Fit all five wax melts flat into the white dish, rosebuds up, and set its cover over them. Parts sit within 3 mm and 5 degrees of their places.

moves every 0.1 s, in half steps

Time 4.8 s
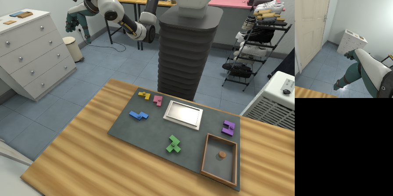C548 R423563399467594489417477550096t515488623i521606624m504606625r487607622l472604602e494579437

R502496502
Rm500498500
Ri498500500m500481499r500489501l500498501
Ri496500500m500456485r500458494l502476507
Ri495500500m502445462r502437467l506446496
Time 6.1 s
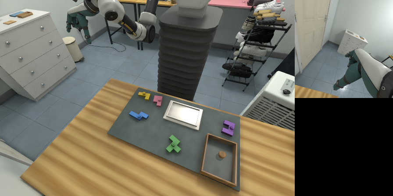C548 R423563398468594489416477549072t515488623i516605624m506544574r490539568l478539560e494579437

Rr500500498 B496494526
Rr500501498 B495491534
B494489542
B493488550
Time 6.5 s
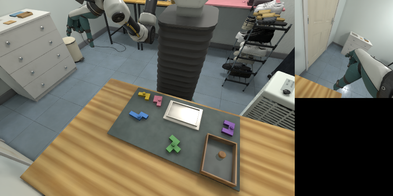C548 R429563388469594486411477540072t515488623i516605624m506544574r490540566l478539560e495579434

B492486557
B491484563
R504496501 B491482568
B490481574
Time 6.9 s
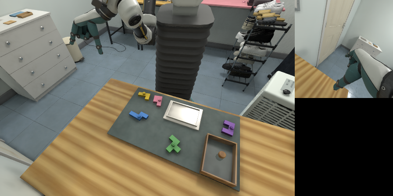C548 R441563371472594480405477523072t515488623i516605624m506544574r490540566l478539560e497579429

B490480578
B489480581
B489479583
B489478585
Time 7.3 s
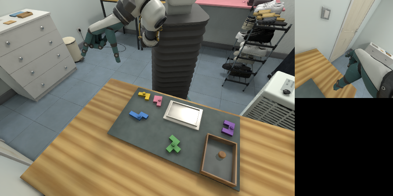C548 R457563355477594475403477503072t515488623i516605624m506544574r490540566l478539560e501579423

B489477587
B489478586
B489479585
B489479583
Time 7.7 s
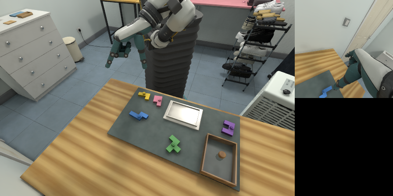C548 R485563340485594469406477476072t515488623i516605624m506544574r490540566l478539560e507579417

B489480579
B490481576
B490482573
B491483566
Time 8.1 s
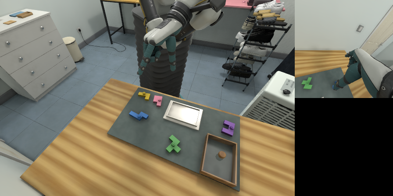C548 R508563334492594467413477456072t515488623i516605624m506544574r490540566l478539560e513579414

B492484561
B493486553
B493488547
B494491539
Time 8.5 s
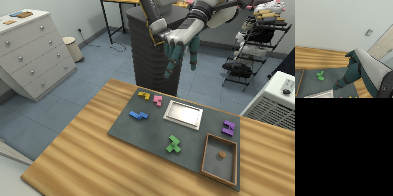C548 R525563332497594466421477443072t515488623i516605624m506544574r490540566l478539560e518579413

B496493531
B497495522
B498496514
hold
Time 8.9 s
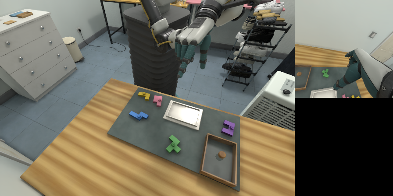C548 R531563333499594466425477439072t515488623i516605624m506544574r490540566l478539560e520579412

hold
hold
hold
R509506502500500498500t500506502i500494502
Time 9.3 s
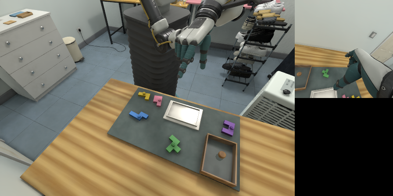C548 R531563332499594466424477439072t515488623i516605624m506544574r490540566l478539560e520579412

R516520500497500495500t500512501i500489501
R536544496496498491500i500488501
R552564495493498487500t500511500i500489500
R566578492492498483500t500511500i500488500
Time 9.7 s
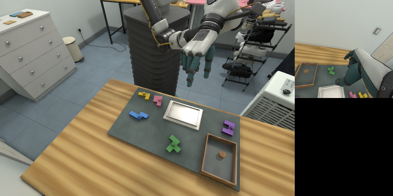C548 R539573331505593463423480439050t515502624i516590625m506544574r490540566l478539560e521581417

R574582490489498480500t500512500i500488500
R576584490489496480500t500512500i500489500
R577586489489496478500t500511500i500488500
R576586490489496480500t500510500i500488500
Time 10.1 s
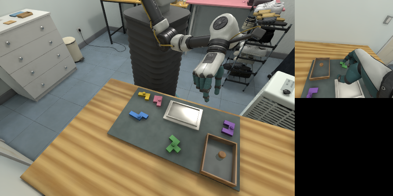C548 R554589328518589457422486438028t515516625i516575626m506544574r490540566l478539560e523583424

R576584490489498478500t500509500i500489500
R577586489489498480500t500509500i500495500
R577584489489496480500t500501499i500497499
R577584489489496480500t500505499i500492498m500500498r500500498l501500498
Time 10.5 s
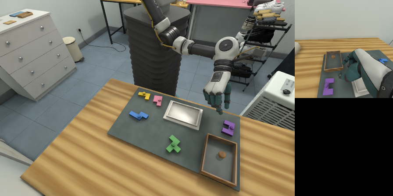C548 R567604326529583453422492438016t515525624i516567625m506544574r490540566l478539560e525583426

R575584488489496478500t500501500i500498500m501500500r499500500l500500499
R571580488489498480500t500506499i500496499m500500499r500500499l500500499
R563574490490498482500t501509498i501494498m500500497r500500497l500500497
R548556494493498487500t500501500i499500500m500500501r500500501l500500501
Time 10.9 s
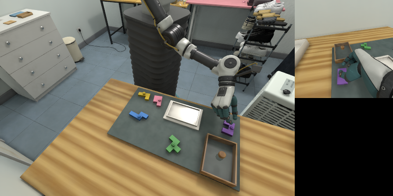C548 R583622323541575448422498437005t516531623i516560623m506544571r490540564l478539557e529579423

R530536496496498491500t500502500i500499500m500500501r500501500l501500500
R514514497t499496502i499506502m500500502r500500502l500500502
R504502501m500500501r500500501
Ri499504501l500500501
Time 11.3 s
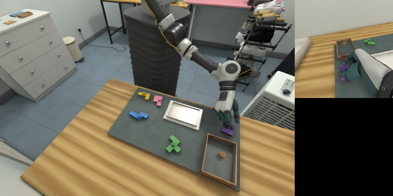C548 R586626323543573447422500437011t515528624i515565625m506543573r490540565l478539559e531577421

Rt500499500
hold
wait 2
R501492504
hold
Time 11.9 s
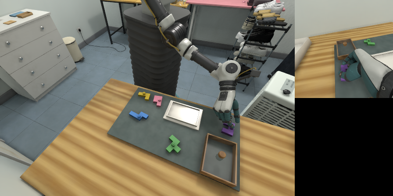C548 R586625323543573447423500437012t515527624i515566625m507543574r490540566l479539560e531577421

hold
hold
R500510500
R500524500498498500500
R500530500
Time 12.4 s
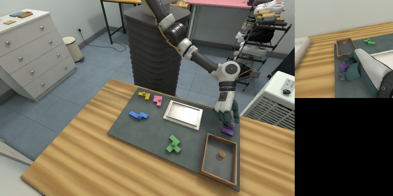C548 R586628323543573447423500436012t515527624i515566625m507543574r490540566l479539560e531577420

R498524500
R500514500
R498508502
hold
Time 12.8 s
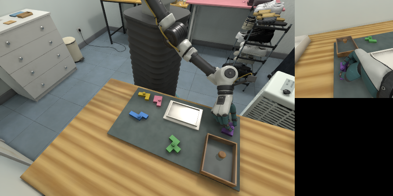C548 R586632322543573447423499436012t515527624i515566625m507543574r490540566l479539560e531576418

hold
hold
Rt500506500i501495500
hold
Ri500495500
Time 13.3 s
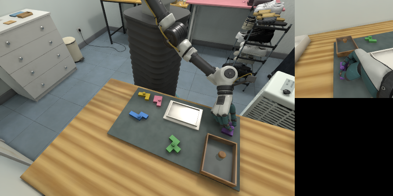C548 R586632322543573447423499436006t515531625i516563626m507543574r490540566l479539560e531576418

Rt500505500i500495500
Rt500505500i500495500
Rt500501499i500498499
Rt500505498i501494498m500500499r500500499l500500499
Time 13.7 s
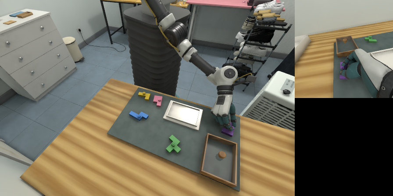C548 R586632322543573447423499436003t515534625i515560626m507543574r490540566l479539560e531576418

Rt501509496i502490496m500500497r500500497l501500497
R500494502t501510497
R500488502t501510497m500500497r500500497l501501497
R500478502m500500497r500500497l501500497
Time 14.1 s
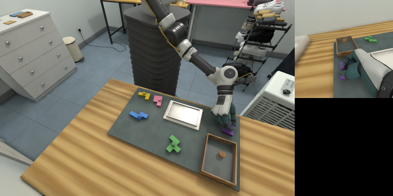C548 R586632322543573447423499436002t515534624i516559625m507543571r490540563l479539557e531576418

R501468504m500500497l500500498
R499464504m500500497r500500497l500500498
R499464504
R500474502m500500497r500501497l500501498
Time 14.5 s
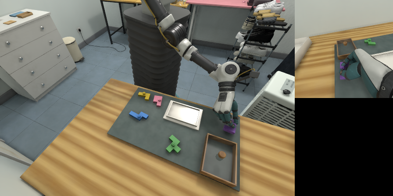C548 R586626322544573447423499436002t515534624i516559625m507544568r490540559l479540554e530577421

hold
R500494502m500500497l500501498
Rr500501499
hold
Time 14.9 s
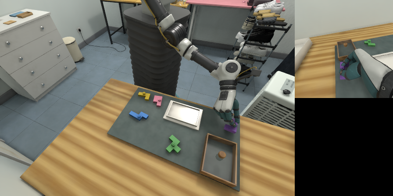C548 R586624322543573447423499436002t515534624i516559625m507544564r490541557l478541552e530577421

R499498504m500501498r499501499l500501499
R492498508500494500500
R480498513500484500500
R462496521500468500500r500502499
R447496528500456500500
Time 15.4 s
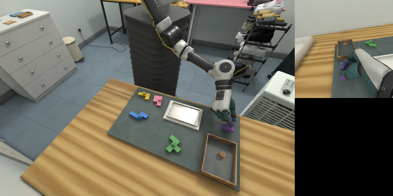C548 R583625324548573452430500429003t515534624i516559625m507545562r490542556l478542551e525583425

R437496532500446500500
R435494533500442500500
R434494533500440500500
R436494535500440500500
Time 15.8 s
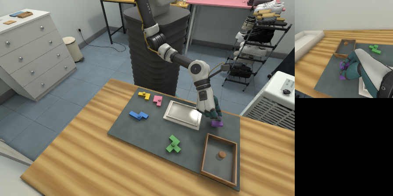C548 R571625331562573473460500408002t515534624i516559625m507545562r490543556l478542551e506593433

R438496534500440500500
R440496534498440500500
R440498534500440500500
R440500536500440500500
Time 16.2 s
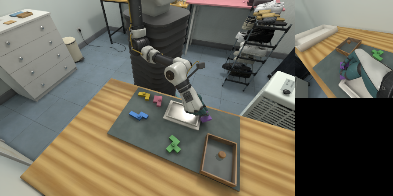C548 R559625338568573499498500400002t515534624i516559625m507545562r490543556l478542551e483595431

R440500536502440500500
R440502536500442502500
R440500534500440502500
R442500533502440502500
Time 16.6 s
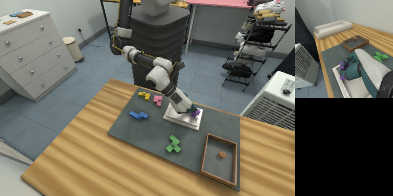C548 R547625346563574524536500407002t515534624i516559625m507545562r490543556l478542551e460588422

R441500531502442502500
R445502530502444502500
R457500526500454500500
R471498517502468500500
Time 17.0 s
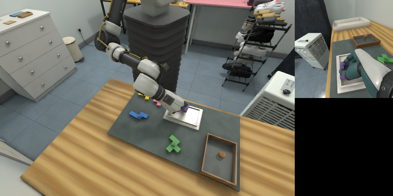C548 R536626352550574545567500426002t515534624i516559625m507545562r490543556l478542551e448578412

R484498510502484500500
hold
hold
hold
hold
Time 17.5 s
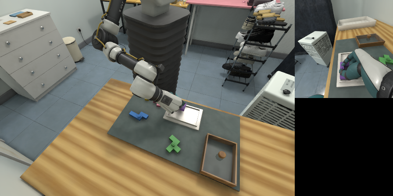C548 R534626353547573549572501431002t515534624i516559625m507545562r490543556l478542551e447576410

hold
hold
R502498500
Rt502510497
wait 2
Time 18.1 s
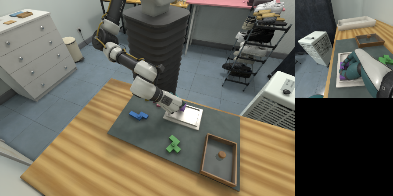C548 R534626353547573549572501431002t516534624i516559625m507545562r490543556l478542551e447576410

R502498502
R502500502498498500500
R502502500
R502504500
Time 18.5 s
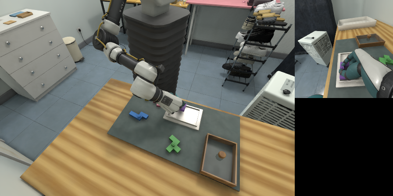C548 R534626353546574549573500431002t516534624i516559625m507545562r490543556l478542551e448576410

R502506502
R503508503
R501508504
R501508504
